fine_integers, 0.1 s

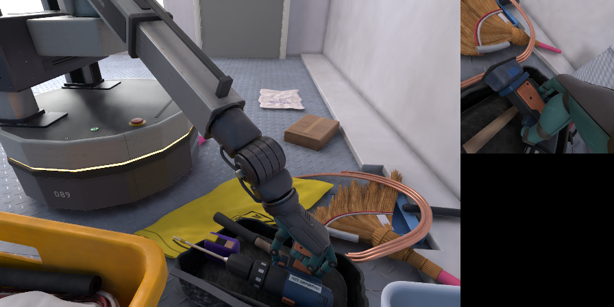R 623 -474 103, -13 -15 -98, 98 -18 -10, 70, tips 15 4 122, 23 92 122, 6 87 123, -9 31 76, -18 32 69. Camera 535 -839 559, -11 86 -50, 99 12 -1
62313,-47398,10289,23677,19956,-2969,7041,1497,401,12249,2341,9169,12231,633,8715,12273,-859,3090,7636,-1829,3202,6882

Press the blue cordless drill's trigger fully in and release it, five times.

62329,-47398,10297,23674,19953,-2958,4970,1597,2761,12033,2293,7862,12334,637,7506,12131,-859,2993,7249,-1627,3148,6528
